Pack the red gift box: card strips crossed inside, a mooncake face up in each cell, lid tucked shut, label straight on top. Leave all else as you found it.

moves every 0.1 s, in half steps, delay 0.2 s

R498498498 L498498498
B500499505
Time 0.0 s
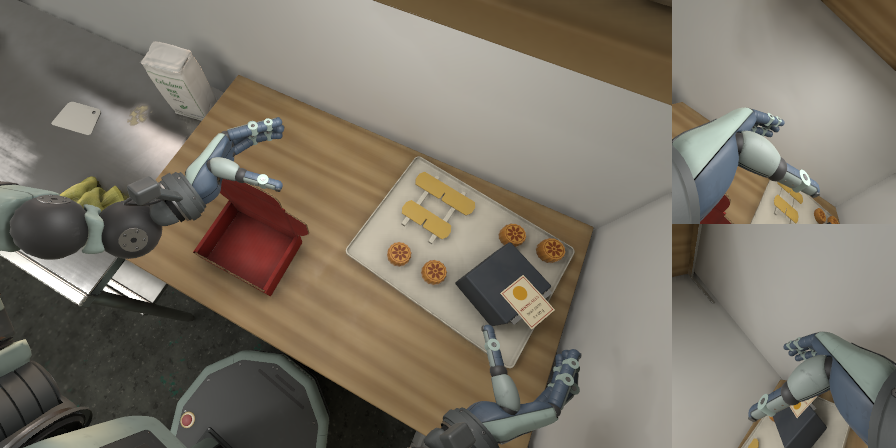C569 R555611250529513595595501470080t513490603i518589604m503590605r489590602e526572163 L475598312600507507507490401081t513510603i518411604m503411605r489410602e365589293

B500498517
B500496533
B501494548
B501493558
B501492565
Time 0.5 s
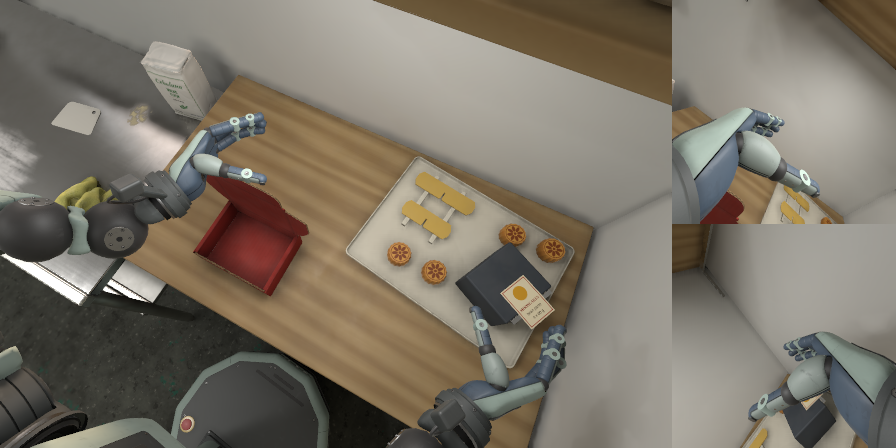C569 R551611259523513597597501477080t513490603i518589604m503590605r489590602e527572167 L467598315599507514514490402081t513510603i518411604m503411605r489410602e360589289

B501492567
B501492566
B501493558
B501494549
B501496534
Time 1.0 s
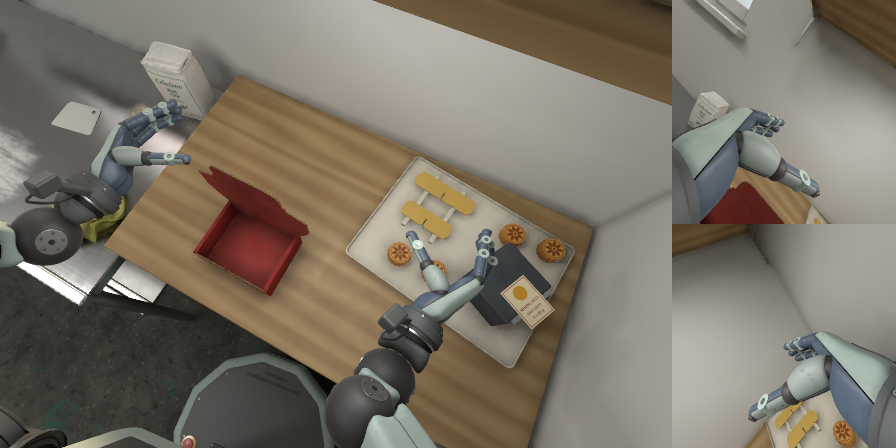C569 R533611287498513599600501502080t513490603i518589604m503590605r489590602e532572192 L437598321592507538538490408081t513510603i518411604m503411605r489410602e341589271

B500498518
hold
hold
hold
hold
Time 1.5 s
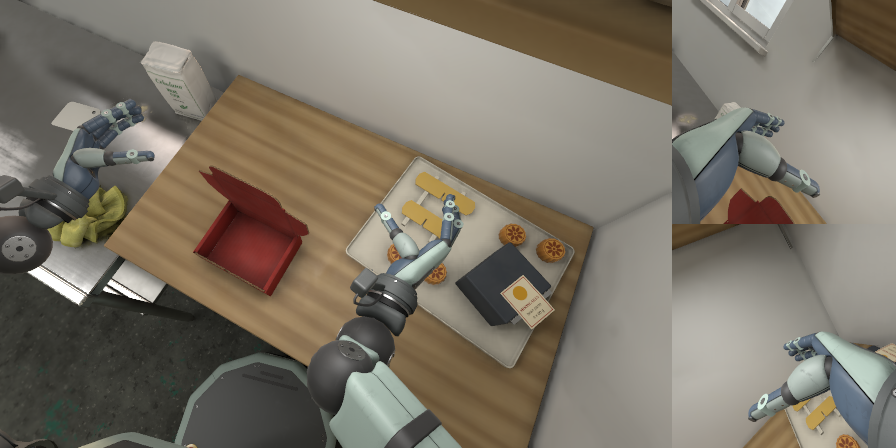C569 R525611296489513599599501510080t513490603i518589604m503590605r489590602e532572204 L427598321589507546546490412081t513510603i518411604m503411605r489410602e333589260

hold
Rm500499500
Ri498500500m500487500r500493501
Ri497500500m500460488r500468497
Ri496500500m501454471r501447475
Ri497500500m502464460r502455458
Rm502484469r501477462
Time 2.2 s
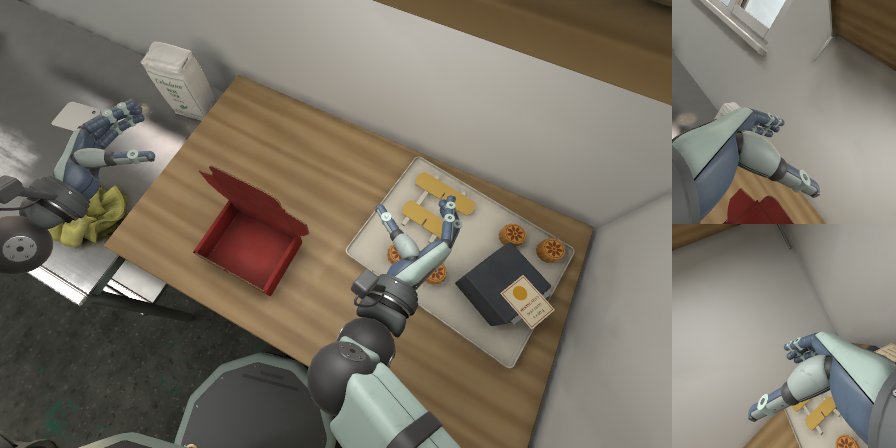C569 R525611296490513599599501510078t513490603i516589604m503573604r489579603e533572204 L427598321589507546546490412081t513510603i518411604m503411605r489410602e334589260

Ri499500500r501495479
hold
Rr501500495
hold
Li501500500r500507501
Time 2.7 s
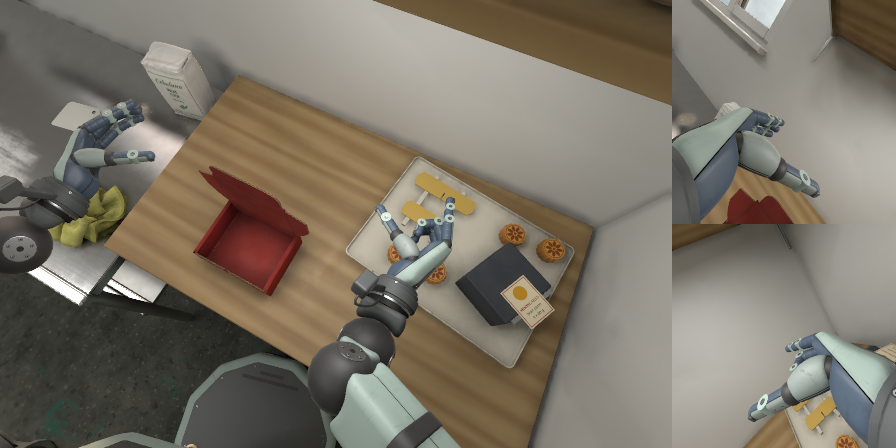C569 R525611296490513599599501510060t513490603i513589604m505536563r491533560e533572204 L427598321589507546546490412081t513510603i518411604m503411605r489410602e333589260

Rr500500499 Lm501500500r500532497
Li502500500m502500500r501553476
Lr502546460
Lr501523459
hold
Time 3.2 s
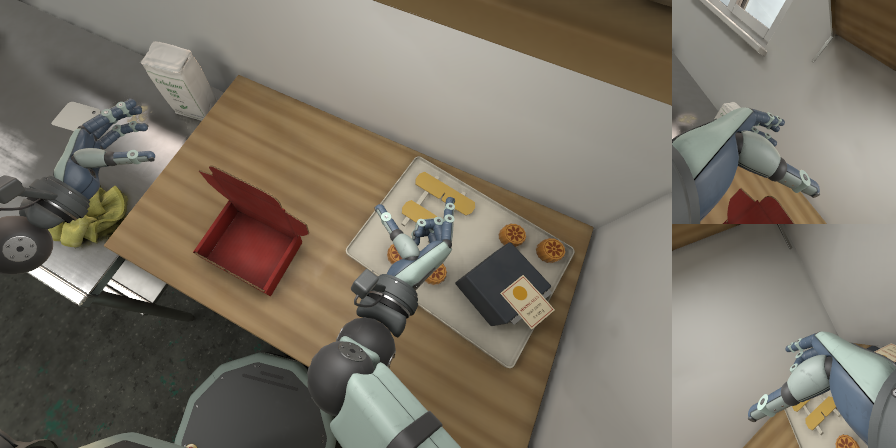C569 R525611296490513599599501510060t513489603i513589604m505536563r492534556e533572204 L427598321589507546546490412081t513510603i519411604m504411605r490443598e333589260

Lr501500490
Lr501500496
R508508505492496495500t500503501i500497501 L513502495504504504500t500497501i500506501m500503500
R520524518481490488500t500507501i500494501 L535508492511512513500t500493501i500510501m500507500r500500499
R531536527472486483500t500509499i500491498 L554512488516520522500t500490501i500511501m500510500
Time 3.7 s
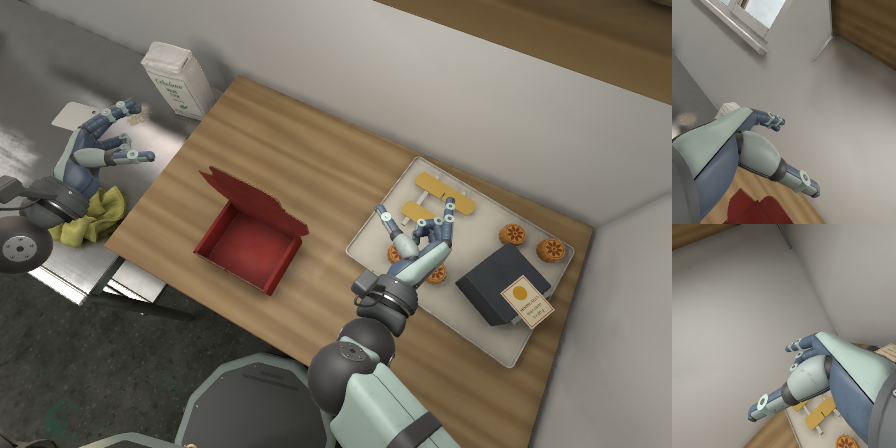C569 R525611296490513599599501510060t513489603i513589604m505536563r492534556e533572204 L427598321589507546546490412081t513511603i520411604m505411605r492466556e333589260

R537544534466482478500t500510494i500490493 L564514485521522526500t500489500i500511500m500511500
R540550540461478474500t500511489i500490489 L573518479527524529500t500490500i500510500m500511500
R542556545455474471500t500510488i500495493 L579524474531524531500t500489500i500511500m500511500
R541558549453474471500t500504494i500496494 L584528469535522532500t500489500i500510500m500511500
R543558551453474471500t500502497i500499498 L586532463537520534500t500488500i500511500m500511500e563504537
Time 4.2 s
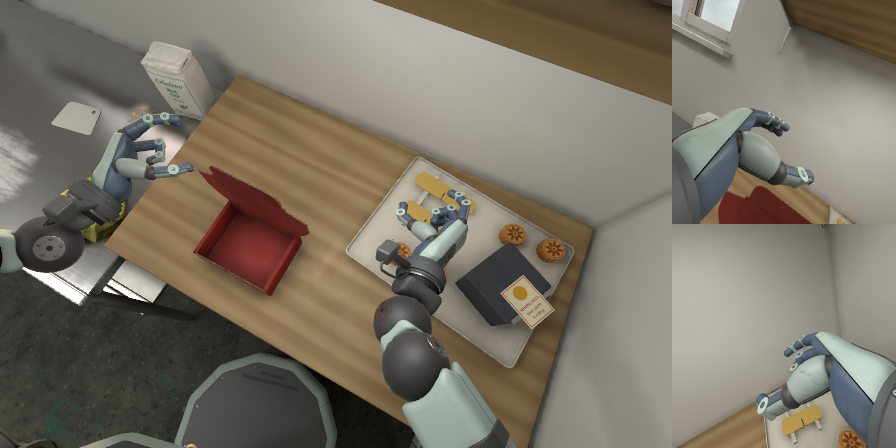C569 R533623305481542589596490526039t513503599i513574598m505536563r492534556e544586198 L442602318593519532529514405059t513497604i520427606m505424605r492466555e339590265

R541560551453474471500t500504500i500494499m500500499r500500499 L585536461537516534500t500489500i500505500m500511500
R539562550453474471500t500501499i500499499 L587540457539512534500t500491500i500505500m500505500
R539562548455476471500t500503499i500497499 L585542457541508532500t500497500i500503500m500505500
R539562550455476471500t500506499i500494499m500500498r500500498 L583548456541506532500t500501500i500502500m500501500
R539564550453476471500t500509499i501491498m500500497r500500497 L583554454539502534500t500495499i500505499m500505499r500500499
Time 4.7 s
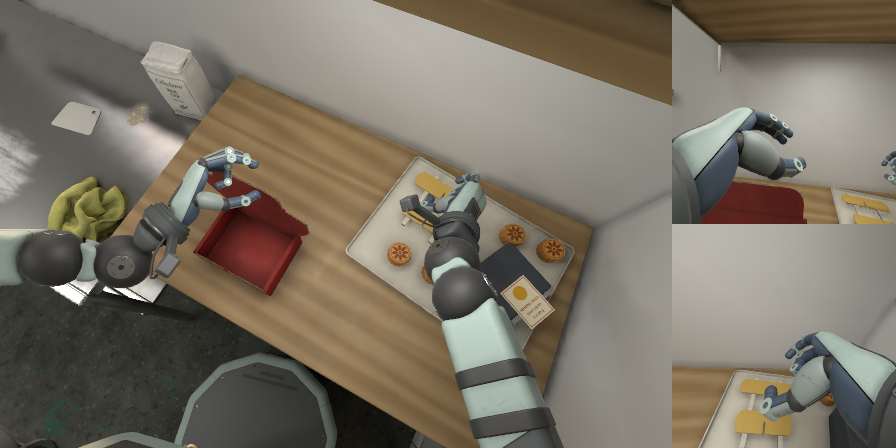C569 R545642318479581555582485554029t513510592i513568593m505536562r492534555e540584212 L466612308588540527503551414029t513482605i520440606m505440605r492466555e357588274

R535562550457476471500t500497499i500503499m500500501r500500501 L579558458537496534500t500499500i500501500m500501500r500500501
R533560546459478474500 L572558461535492532500t500497499i500502499m500502499r499500500
R528558539464482478500i499507500 L570560463533490532500t500501500i500498500m500499500r500500501
R514560524481488486500 L570568467533488534500
R503554508495496493500 L561564470529488531500
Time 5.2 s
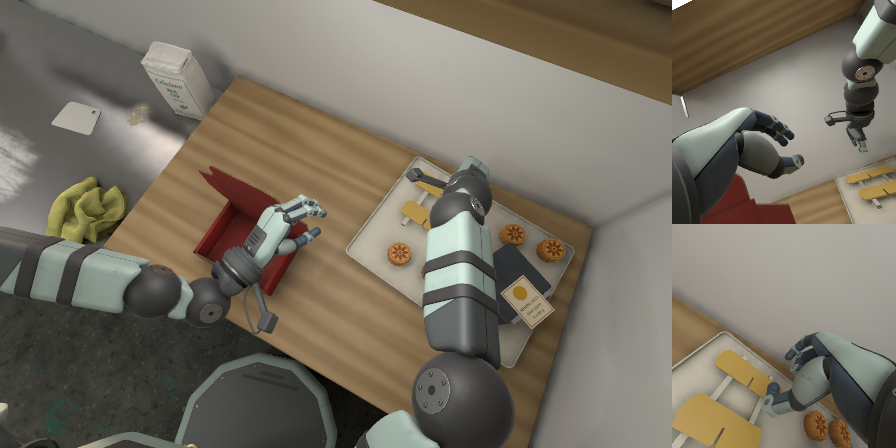C569 R557660330495599511564495577027t513512591i513567592m505536562r492534555e524593240 L489628298572553544482576437023t513479604i520444605m505443605r492466556e388589277

R502530498 L535534477516492518500
R498504496
R494494497500500500500 L494498499
hold
hold
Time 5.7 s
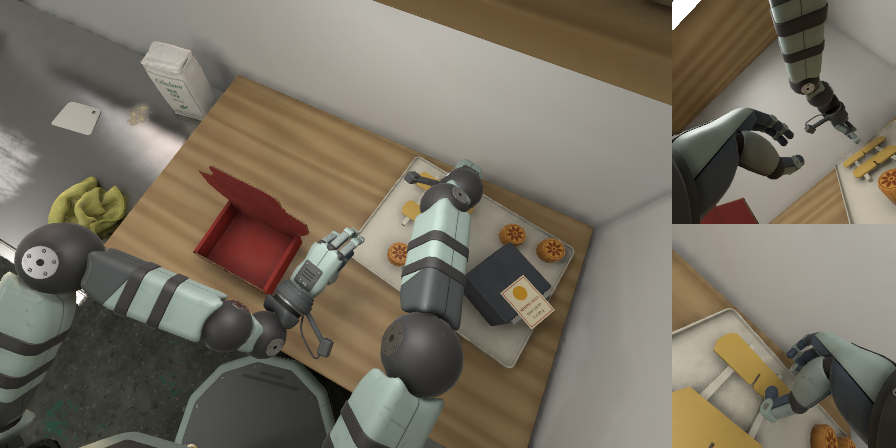C569 R559672333501600502560498580031t513509591i513570592m505536563r492534556e519603248 L501641293556557560470582451024t513479604i520442605m505442605r492466556e408603277

R500500496
hold
L494496495
L494494495
hold
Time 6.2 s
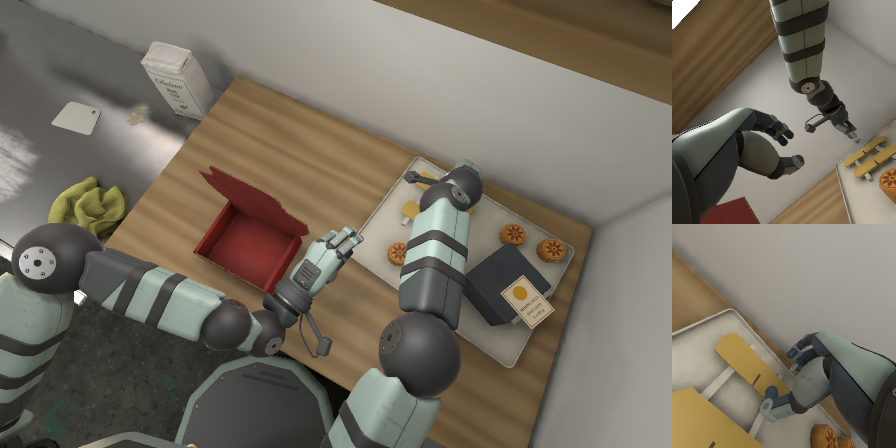C569 R559672333501600501560499580031t513509591i513570592m505536563r492534556e519604248 L501641293556557560470582451024t513479604i520442605m505442605r492466556e408603276

hold
R501514494
R503530490500502500500
R503536490
R503532494
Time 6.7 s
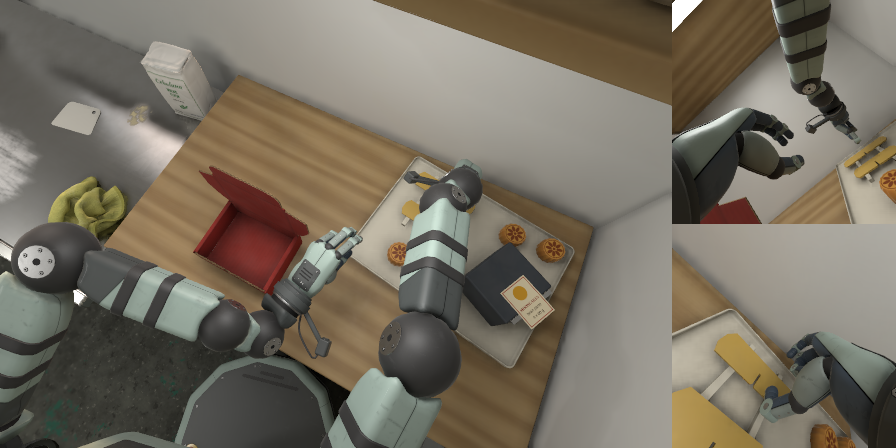C569 R559673333501600501560499580031t513509591i513570592m505536563r492534556e519604248 L501640293556557560470582451024t513479604i520442605m505442605r492466556e407603277

R500526496
R498520496
R496510496
R496502498
hold
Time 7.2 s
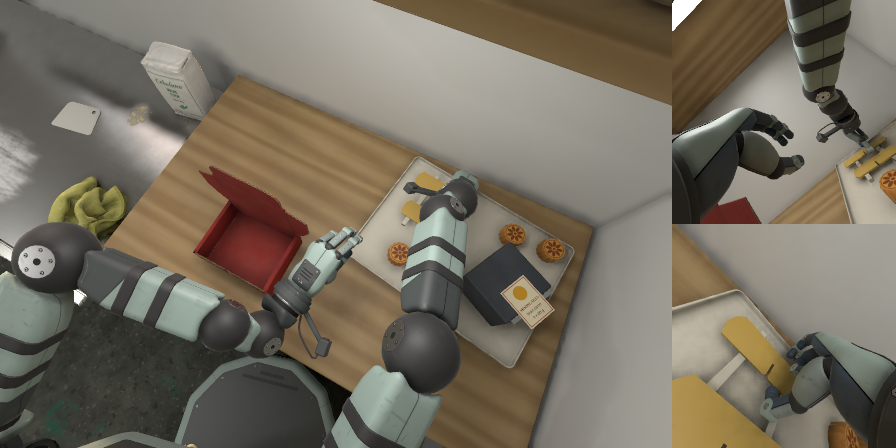C569 R560681332501600501560499580031t513509591i513570592m505536563r492534556e521609249 L501640293556557560470582451024t513479604i520442605m505442605r492466556e407603277

hold
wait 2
R496496496
R494494495
R496494496
hold
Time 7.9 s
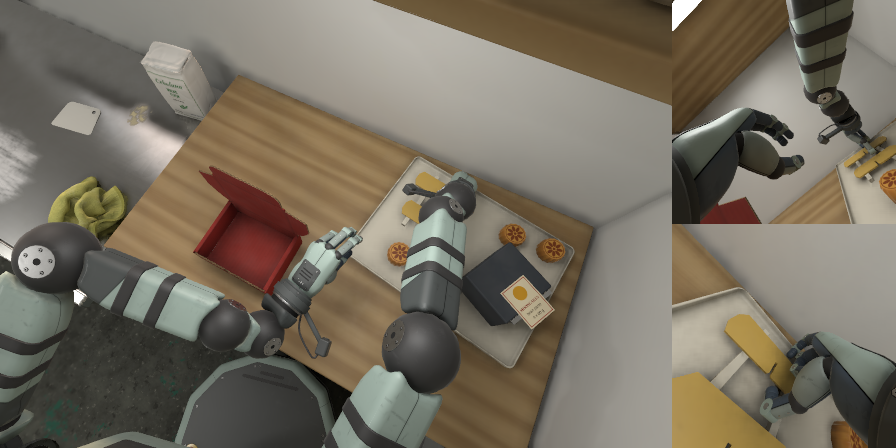C569 R560682332501600501560499580031t513509591i513570592m505536563r492534556e521609249 L501640293556557560470582451024t513479604i520442605m505442605r492466556e407603277

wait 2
Rt500503500i500497500
Rt500505500i500495500
hold
Rt501505500i501495500
Ri501495500
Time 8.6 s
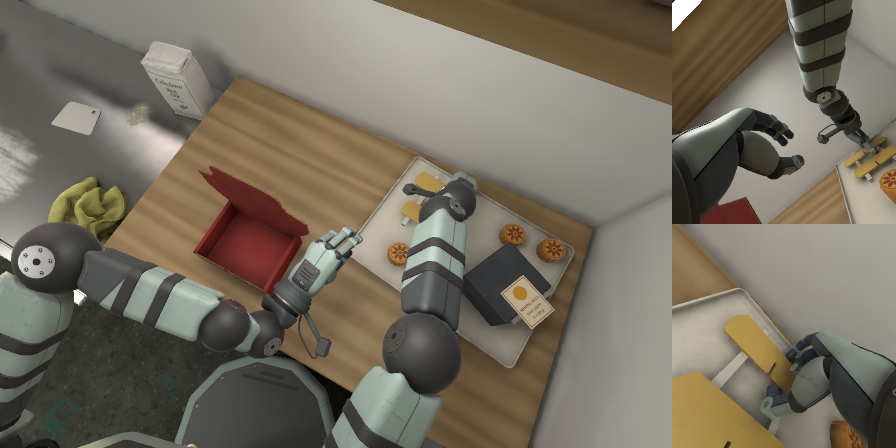C569 R560682332501600501560499580028t513511591i513567592m505536563r492534556e521608248 L501640293556557560470582451024t513479604i520442605m505442605r492466556e407603277

Ri501495500
Rt499499499i500499499
Rt499502499i500497499m500500498r500500498
Rm500500497
Rt500504499i500497499r500500497
Rt501504499i501496499m500500497
Rm500500497r500500498
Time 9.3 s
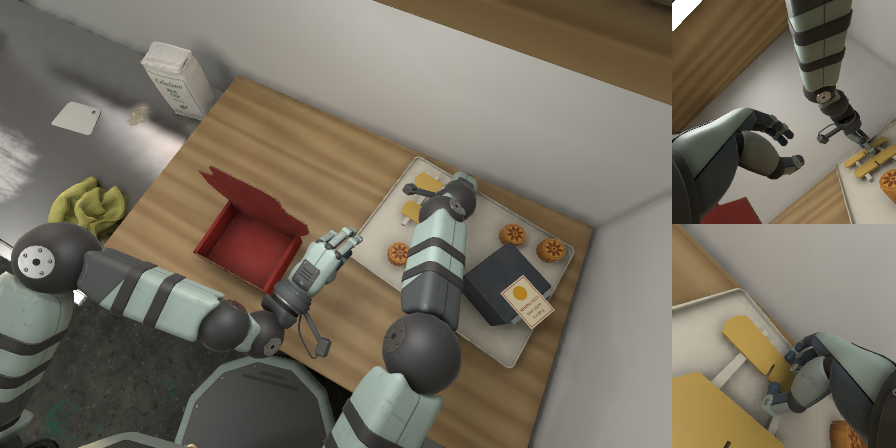C569 R560682332501600501560499580022t513515591i514562591m505536561r492534554e521608248 L501640293556557560470582451024t513479604i520442605m505442605r492466556e407603277

Rr500500498
R496488498m500500497r500500498
R496464498 L498498498496502498500
R487444487496500502500r500501498 L500498496494504495500
R465438466485498506500 L500498496493504493500
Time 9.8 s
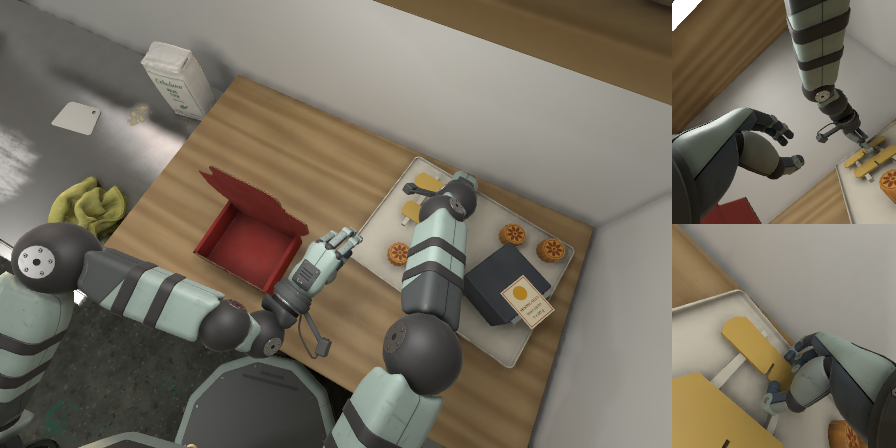C569 R560681332501600501560499580022t514515591i514563591m505536557r492534551e521608248 L501641293556557560470582451024t513479604i520442605m505442605r492466556e407603277

R445444448477496512500i500495499m500501499 L501498494493502493500
R432448435470494515500 L498498496494502495500
R427452428464492516500r499501499 L500498498494504495500
R427454428464492516500 L500498498494504495500
R425454428464494516500 L500498498494502495500
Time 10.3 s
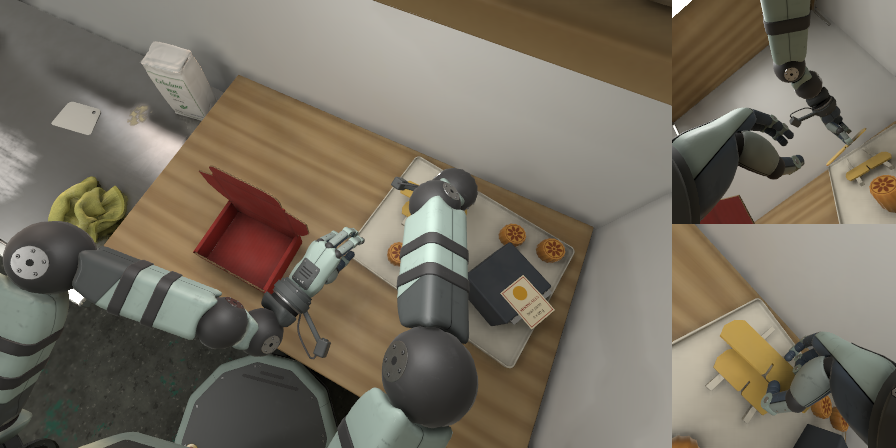C569 R547665319491598482557520580022t514515591i514563592m505537555r492535549e519592243 L502641292561558554472580446024t513479604i520442605m505442605r492466556e407601276

R423454426464494516500 L500500498492502495500
R423454428464494516500 L500498498492504495500
R425456428464494516500 L500498498494504495500
R438464439470494515500 L500498498496502496500
R467482468
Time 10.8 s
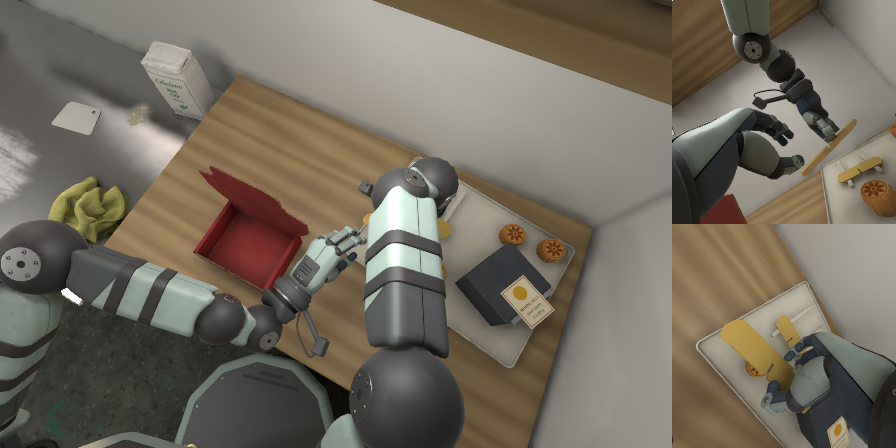C569 R527652298479584451546553571022t514515591i514563592m505537554r491536548e510578239 L503641292565558548474577442024t513479604i520442605m505442605r492466556e406599276

hold
hold
hold
hold
hold
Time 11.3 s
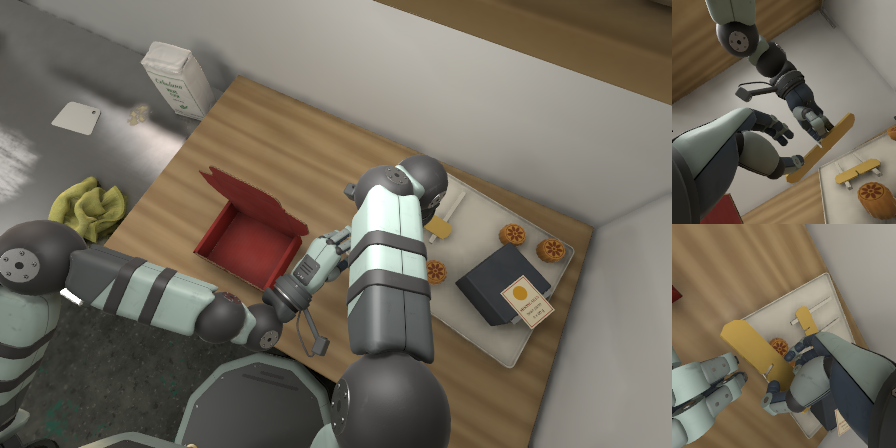C569 R521649293475578443542562566022t514515591i514563592m505537554r491536548e507574237 L503641292566558547475577441024t513479604i520442605m505442605r492466556e406598275

L496498498
hold
L496498498
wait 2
L501520510493494487500t500499500i500501500m500501500
L506538521489488475500t500496500i500504500m500504500
L516534522490492481500t501491498i500504499m500504499r500500499
L520522518t500500501i500501500m500500501
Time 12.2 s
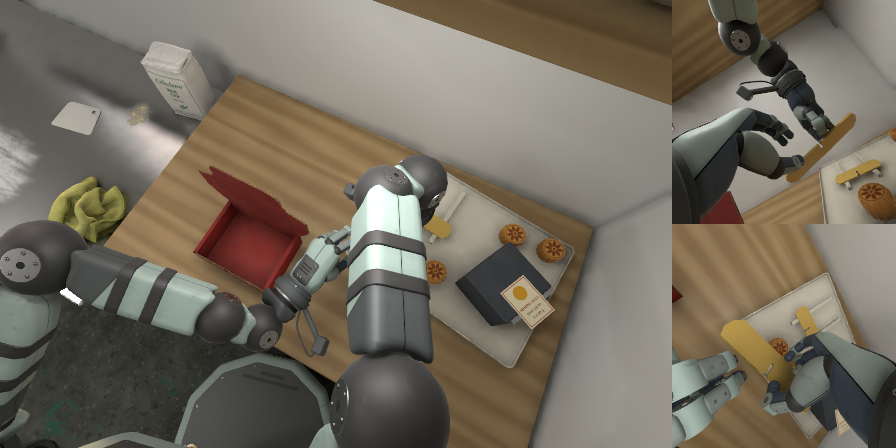C569 R521649292476578443542562566022t514515591i514563592m505537554r491536548e507575237 L503642293568556548479577439024t513479604i520442605m505443605r492466556e407600276

R496498498 L511508509500500498500t500500501i500501501m500501501
L502500500t501490497i499505499m500505498r500500499
Lt500499500i500501500m500501500r500500501
Lr500500501
hold
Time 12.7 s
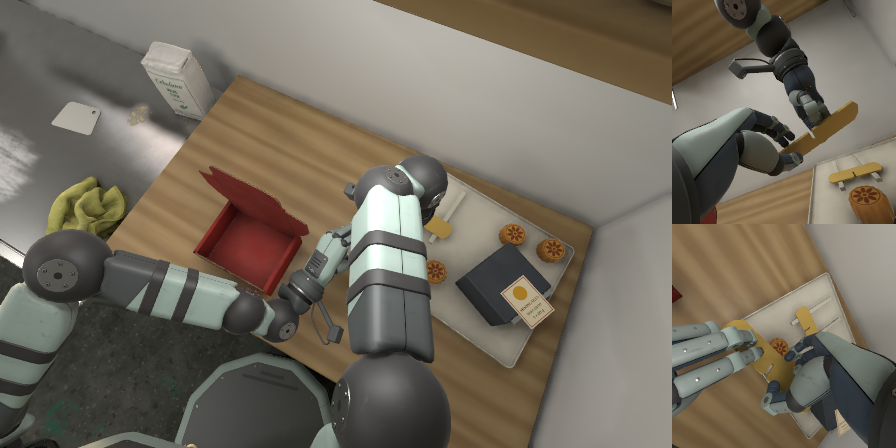C569 R521649293475578443542562566022t514515591i514563592m505537554r491536548e507575237 L507648297571552548488576436015t513474604i520447605m505447605r492466555e412602274

Rt499503499
L498500498
hold
hold
hold
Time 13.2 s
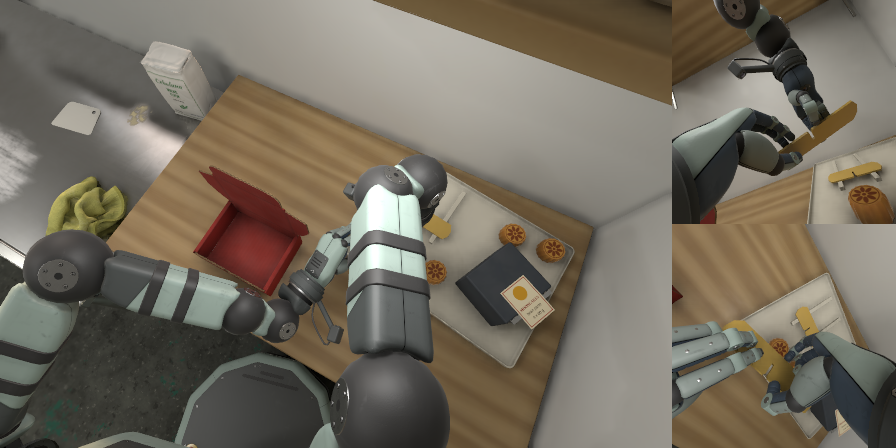C569 R521649293475578443542562566022t514515591i513563592m505537554r491536548e507575237 L507648297571552548488575436016t513475604i520446605m505446605r492466556e412602274

Lt500497500i500503500m500504500
Lt500495500i500504500m500505500
Li500505500m500505500
Lt500495500i500505500m500506500
Lt500496500i500505500m500505500
Lt500496500i500505500m500506500
Lt500495500i500505500
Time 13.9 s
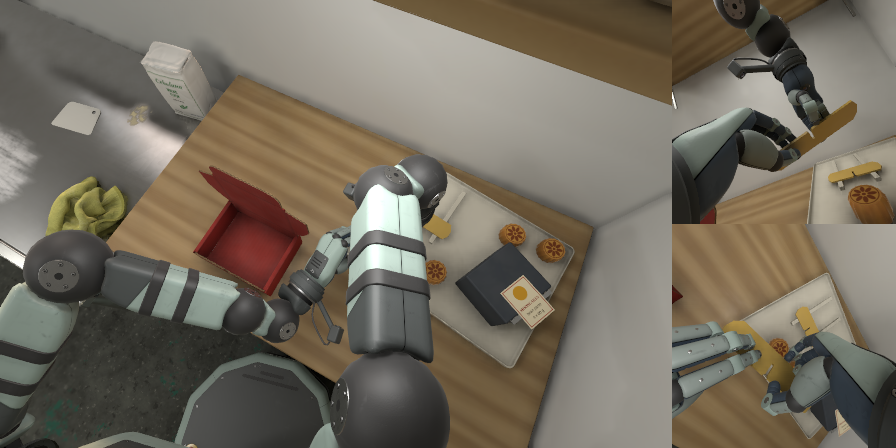C569 R521649293475578443542562566022t513515591i513563592m505537554r491536548e507575237 L507648297571552548488575436004t513469605i520452605m505453606r492466556e413603274

Lt500496498i499502499m500502498r500500499
Lt501487494i499505497m499505496r500500498
Lt502480491i498508496m499508495r500500497
Lt502480491i498509496m499509495
Lm500510495r500500498
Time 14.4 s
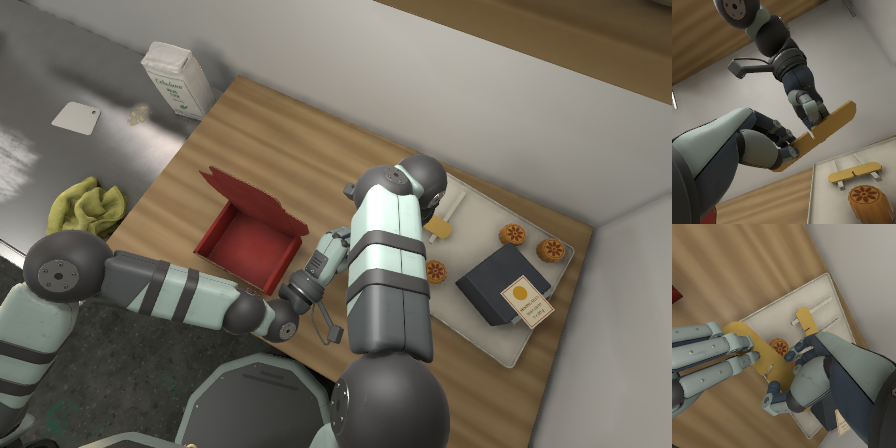C569 R520649293475578443542562566022t513515591i513563592m505537554r491536548e507575237 L507648297571552548488575436000t513466604i520455605m505455605r492466555e413602274

Lr500500498
Lr500500498
Lr500500498
Rt500501500i500497499
Rt501500500i500499500 Lr500500498
Rt500499500i500501500
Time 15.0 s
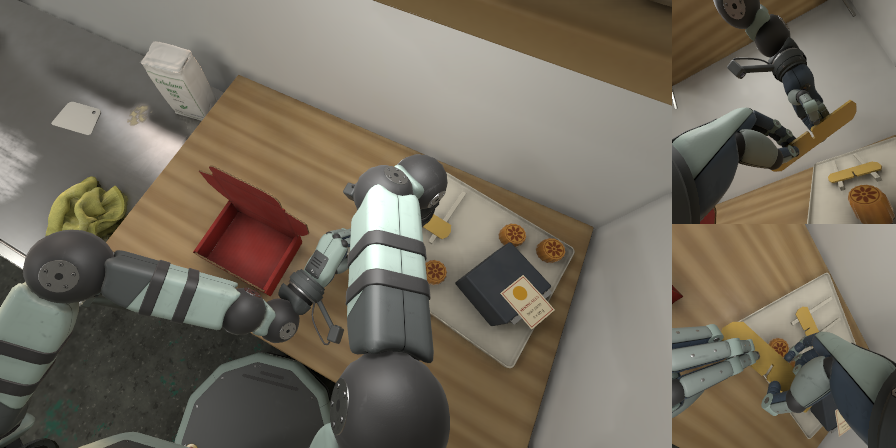C569 R520649293475578443542562566022t513515591i513563592m505537554r491536548e507575237 L507648297571552548488576436000t513466604i520455605m508456605r492466551e413603274

hold
Rt500498500i500502500 Lr500499498
Ri500502500
Rt498495500i499506500m500500502r500499501
Rt499494502i499507502m500499504r500499504
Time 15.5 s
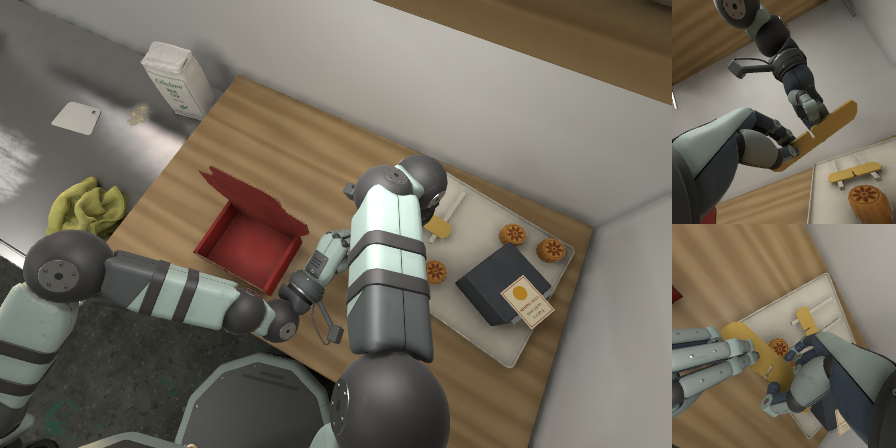C569 R521649293475578443542562566024t513514591i513564592m505537554r491536548e507575237 L507648297571552548488575436000t513466604i520455605m508456605r492466548e413603274

Ri499505501m500500505r501499505 Lr500499499
Rm500500505r500499505
Rm500500504
Rr500500502
R500492502
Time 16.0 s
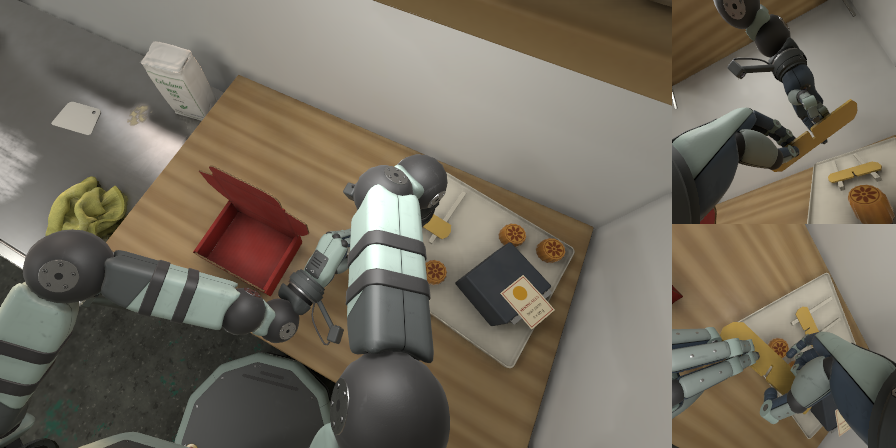C569 R521649293475578443542562566033t512508593i512571593m505537560r491534554e507575237 L507648297571552548488575436000t513466604i520455605m508456605r492464547e413603274

R503482508
R508482517502500498500r500500501 L476502483
R516488522506502497500 L438512457498500500500
R524500525515502492500 L409510444488502499500
R536518526526504487500 L399500445470508495500t503481491m497510494
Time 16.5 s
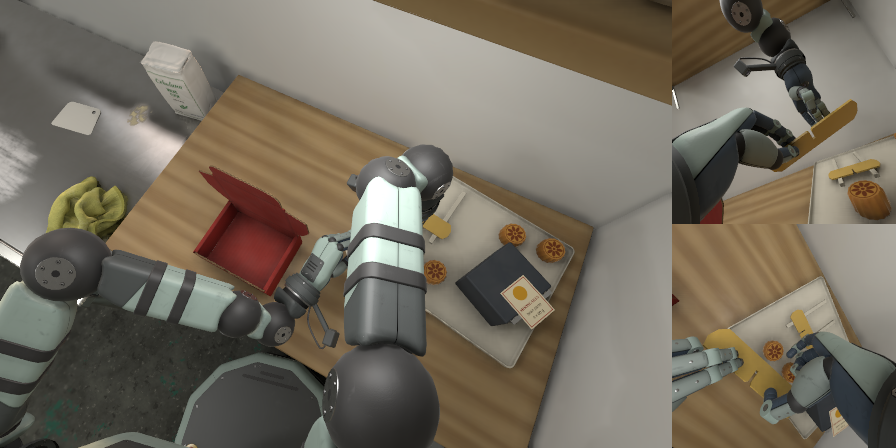C569 R522646296476579444543561567033t512508593i512571593m505537562r492534555e505575239 L503649294571553548487575435000t513466604i520455605m508456605r492464547e411603274

R539530526530506485500 L399494463458516500500
R541534526532506485500 L403492486455524507500
R541534526532506485500 L409490503456528516500e343506506
R541534526532506485500 L416486511458528522500e357490485
R543534527532506485500 L424486516459528526500e382474472
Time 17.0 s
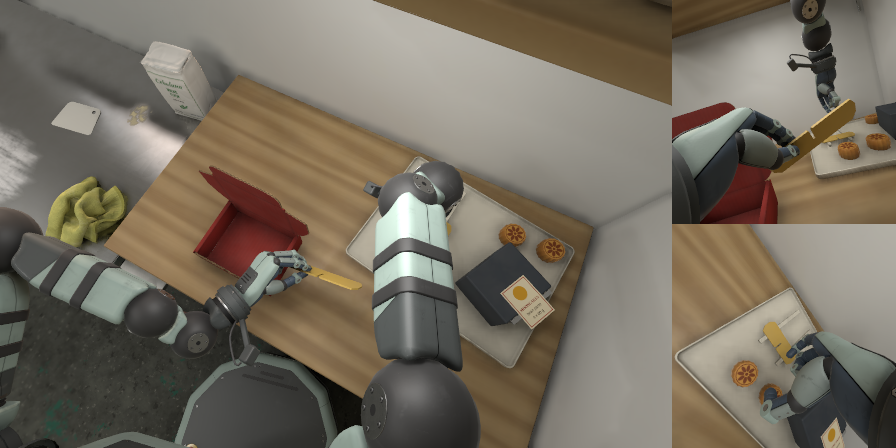C569 R533654304485593465552537577033t512508593i512571593m505537562r491534556e513577236 L477650284574565518476551418000t514466604i520455605m507456605r492464547e380608284

R543536527532506485500 L434484515461528528500e411470469
R544536525532506485500 L442482514463528530500e441472472
R540536524530506485500 L446478512462528532500e468472479
R530540517521504490500 L451476509462526534500
R513538507511502495500 L455474505464526534500
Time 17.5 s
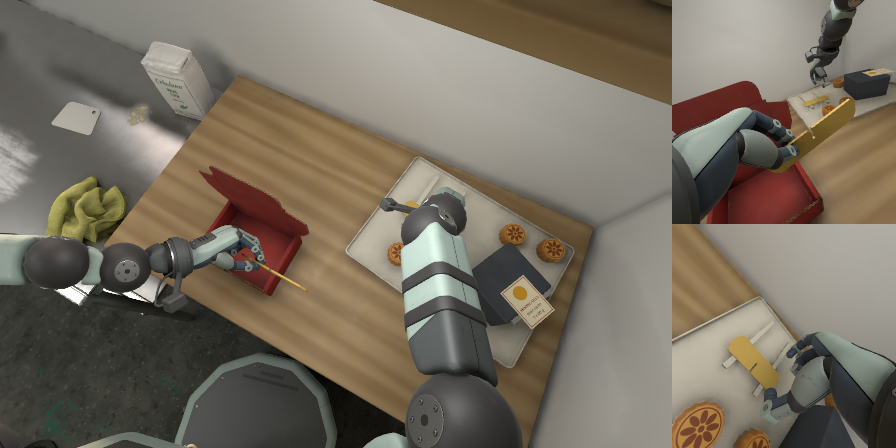C569 R545663312496600492559509580033t512508593i512571593m505537562r491534556e523582233 L459646287556580478448513415000t514466604i520455605m507456605r492464547e351602278

R504528498 L470478501471520525500
L486488497487510513500
R498500498
hold
L498500498
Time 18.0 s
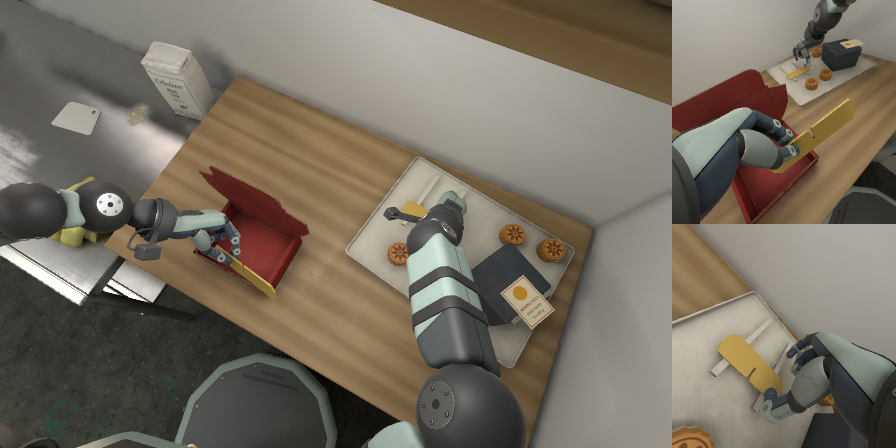C569 R549672315501600501560498580033t512508593i512571593m505537562r491534556e526587234 L449641288530580448434477428000t514466604i520455605m507456605r492464547e352595275

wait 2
R500498498
hold
R500498498
hold
Lt501481492i498508497
R500500498t500501498i500499498
R500516496t501503499i501498500r500500499
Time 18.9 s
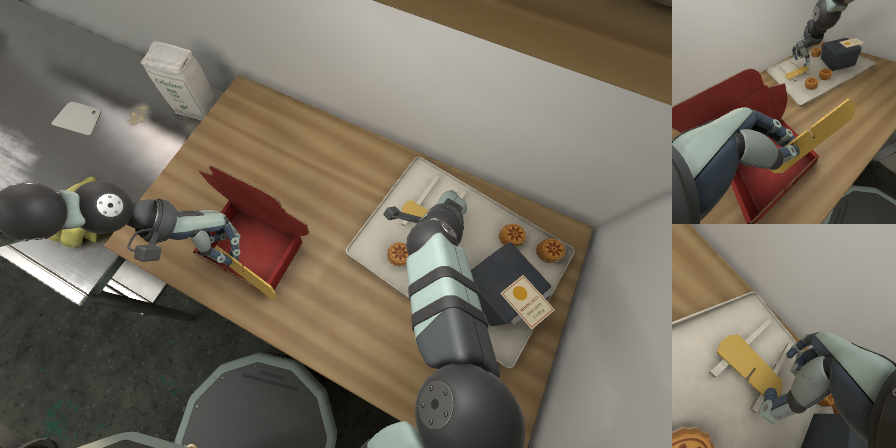C569 R549672315501600501560498580033t512508593i512571593m505537562r491534556e526587234 L449641288529580448434477428000t514466604i520455605m507456605r492464547e352595276

R503530494t500501499i500499499r500499500
R503534494
R500530496
R500526496
R498520496r500501500
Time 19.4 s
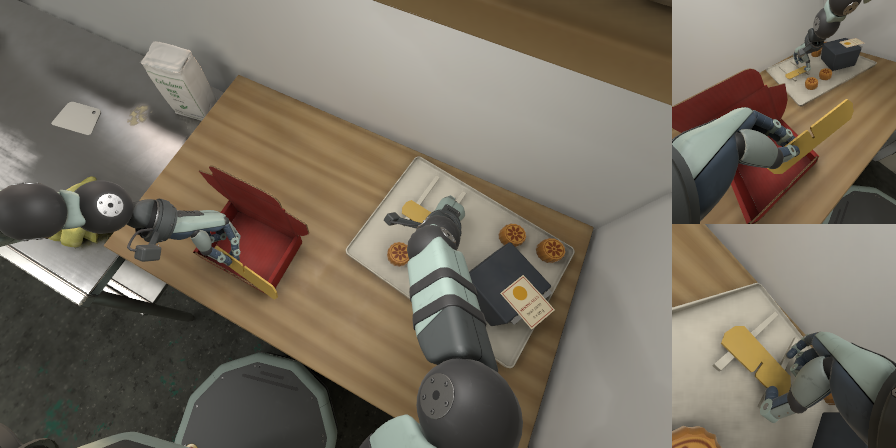C569 R550678314501600501560498580031t512509591i513569592m505537562r491533556e527590235 L449641288529580448434477428000t514466604i520455605m507456605r492464547e352595276

R498512498
hold
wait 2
Rt501503499i501497500
Rt501504499i501495500
Ri501495500
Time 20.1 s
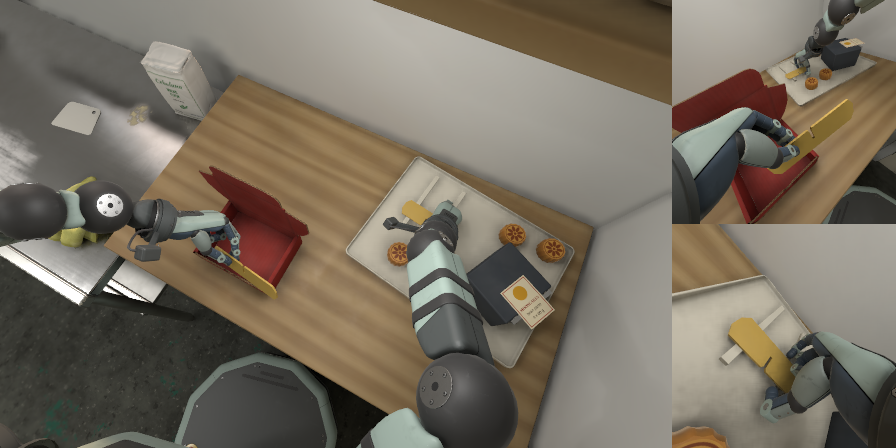C569 R550682314501600501560498580031t512509591i513569592m505537562r491534556e527592237 L449641288529580448434477428000t514466604i520455605m507456605r492464547e352595276

Rt500505500i500495500
Ri500495500
Rt500504500i500495500
Rt500500499i500499499
Rt500502499i500497498m500500498r500500498
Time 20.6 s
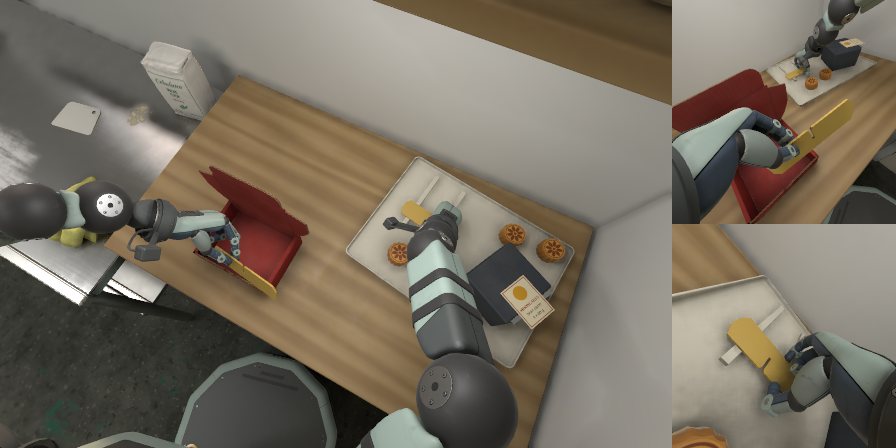C569 R550682314501600501560498580023t513514591i513563592m505537562r491534556e527592237 L449641288529580448434477428000t514466604i520455605m507456605r492464547e352595276

Rm500500497
Rt500503500i500496500r500500497
Rm500500497
Ri501495499r500500498
Rt500503499m500500497r500500498
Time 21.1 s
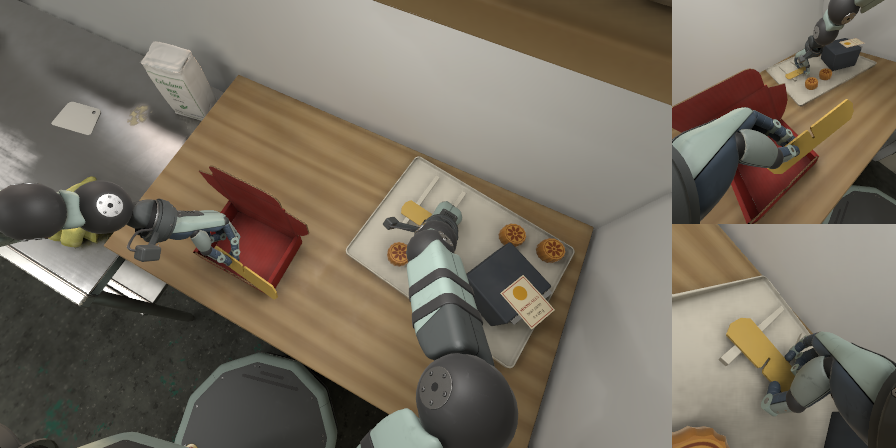C569 R550682314501600501560498580022t513515591i514562591m505537559r491534553e527592237 L449641288529580448434477428000t514466604i520455605m507456605r492464547e352595276

R498486498
R496458498m500500497r500500498 L498500498500502498500
R479436490510490503500 L496500498500502496500
R446430476525476507500 L496498498500502496500
R423428466537468510500m500501499r500501498 L498498496500502496500
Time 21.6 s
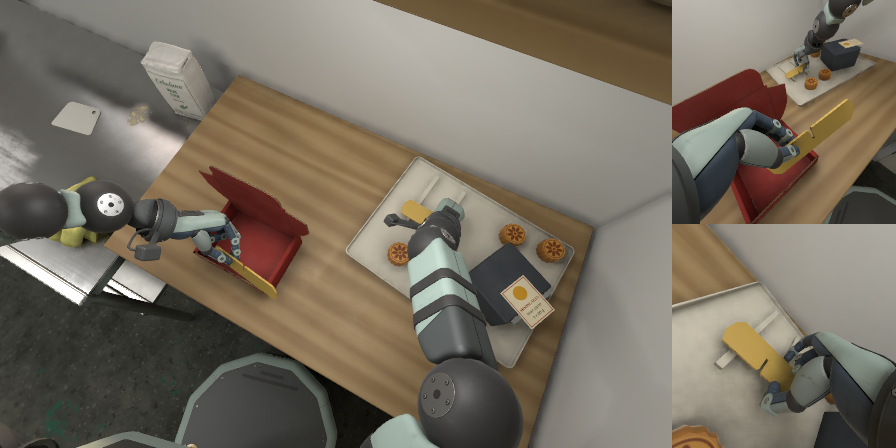C569 R549676314501600502560498580022t513515591i514562592m505537555r491534550e527590235 L449641288530580447434478429000t514466604i520455605m507456605r492464547e352595276

R415430465541464512500 L500500496500504496500
R411430467541462512500 L498500498500504496500
R411432469541464512500 L498500502500502496500
R409432470539466514500 L498502500502502496500
R406432472539468512500e538540444 L498502500502502496500
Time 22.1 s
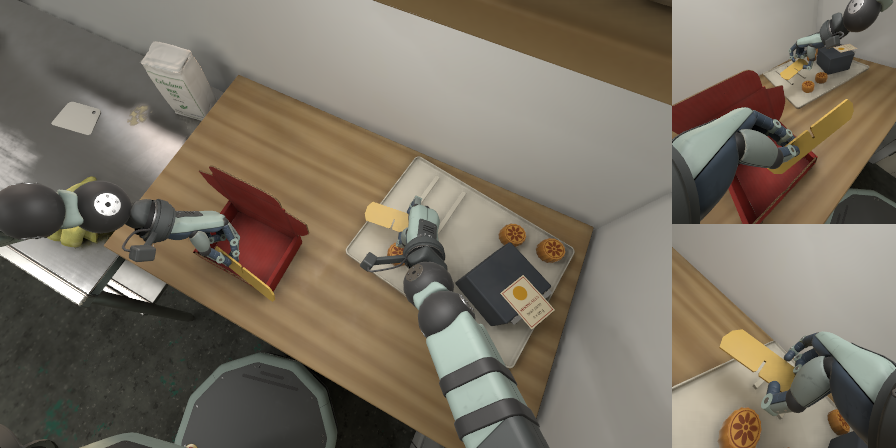C569 R527657307485593535533472590022t513515591i514562592m505538554r491535548e538582211 L448641287531579447431480430000t514466604i520455605m507456605r492464547e350597276

R406434472541468512500 L496500498500502496500
R408438474541468512500 L496500498500502496500
R404442474541468510500 L498500500500504496500
R402446476539470510500 L498500500500504496500
R398450475541470510500 L496500500500502496500
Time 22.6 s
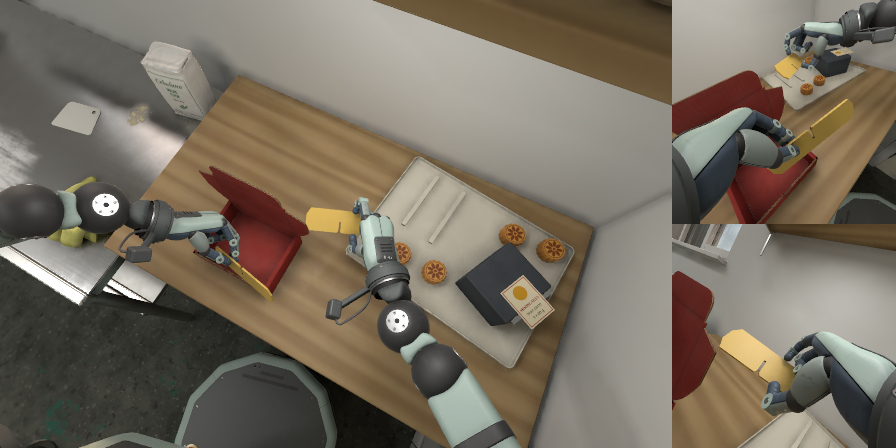C569 R500639301460571558511441580022t513515591i514562592m505538554r491535548e548593196 L448642288533578447429484432000t514466604i520455605m507456605r492464547e349599275

R394456475543468511500 L496500498500502496500
R392464477545468511500 L496500498500502496500
R390474478545468511500 L498500500500502496500
R406496476539474508500 L498500500502502496500
R434524473528482505500 L498500498502504496500
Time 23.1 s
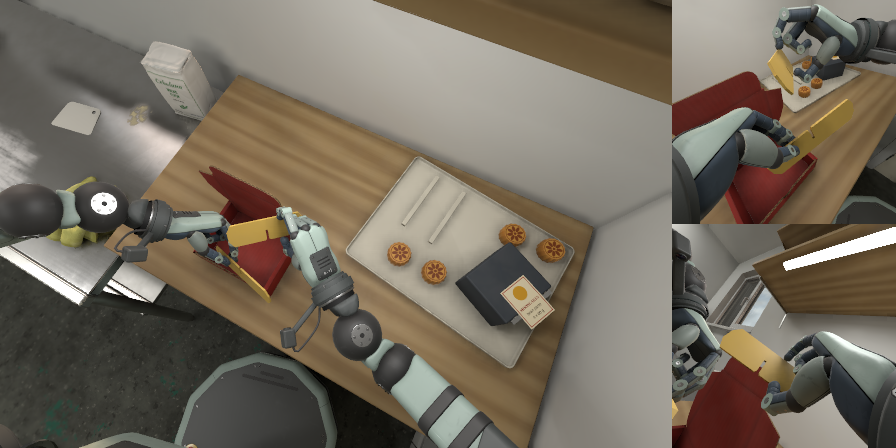C569 R471626295437541566499414552022t513515591i514562592m505538554r491535548e549601209 L448642288534577446427486433000t514466604i520455605m507456605r492464547e347600275

R466528478516490504500
R487514489
R496504496 L498498498
hold
hold
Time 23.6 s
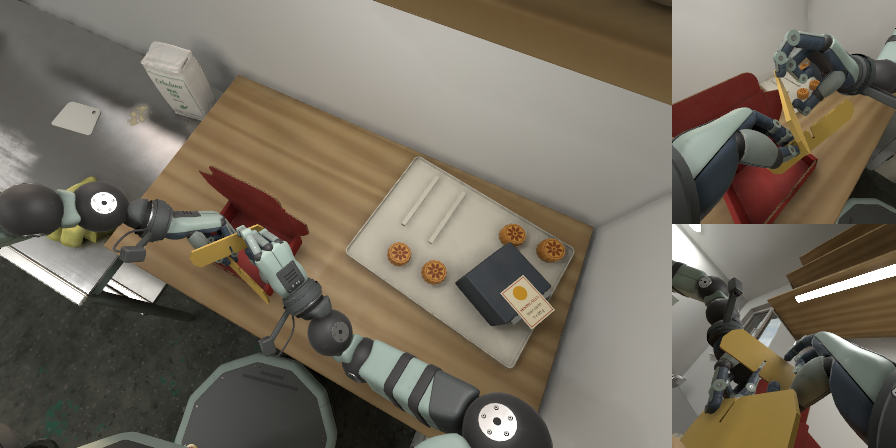C569 R458629291428527564497407535022t513515591i514562592m505538554r491535548e544612226 L448642288535577447425489435000t514466604i520455605m507456605r492464547e347601275

hold
hold
R498500498
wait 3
R500504496500484504500
R501510494497468510500
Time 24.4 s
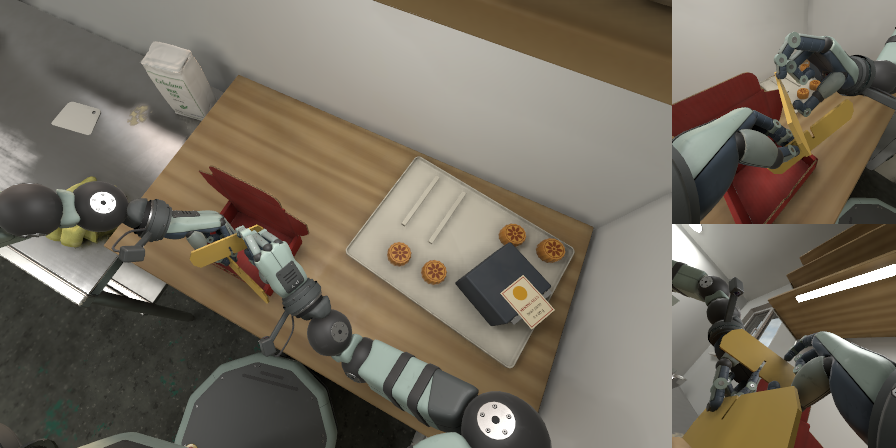C569 R458629291428527564497407535022t513515591i514562592m505538554r491535548e543612226 L448642288535577447425489435000t514466604i520455605m507456605r492464547e346601275

R500514496497462512500
R498514496497464512500
R498508496497478508500
R498500496500494502500
hold
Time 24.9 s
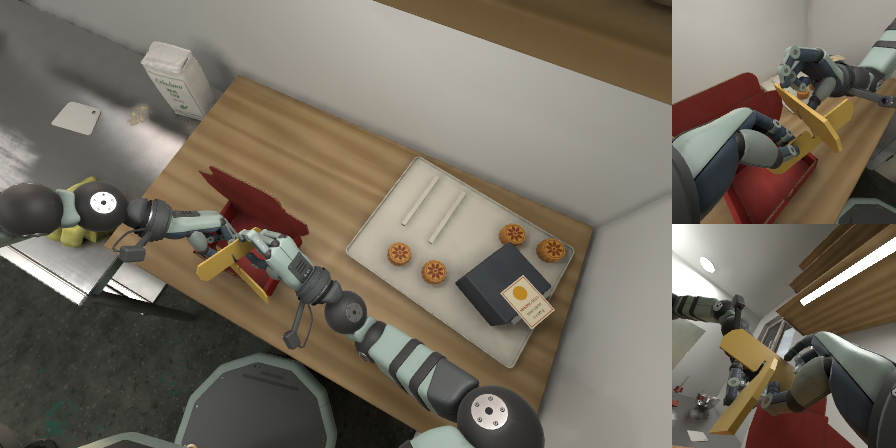C569 R458632289411521541495407537022t513515591i514562592m505538554r491535548e543614228 L448642288535577447425488435000t514466604i520455605m507456605r492464547e346601275

R498498498
R498502498
R500512496
R501522492
R501524490
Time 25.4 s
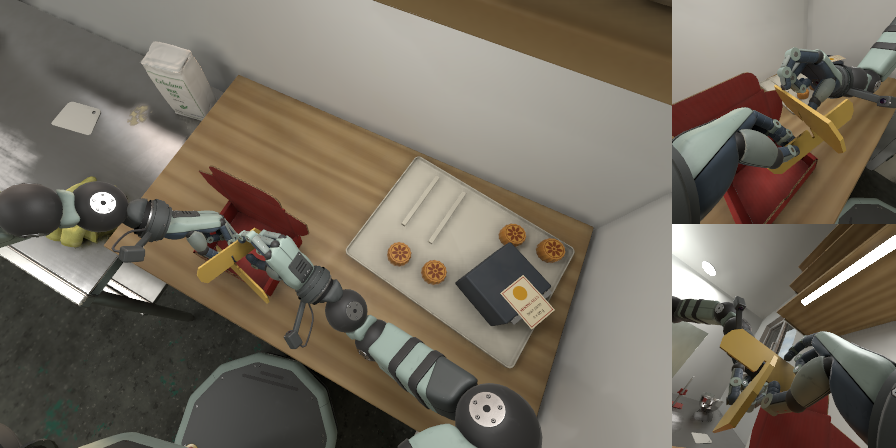C569 R458633289411520540495407537022t513515591i514562592m505538554r491535548e542614228 L448642288535577447425489435000t514466604i520455605m507456605r492464547e346601275

R501522490
R499520490
R499516492
R501514492
R501514492
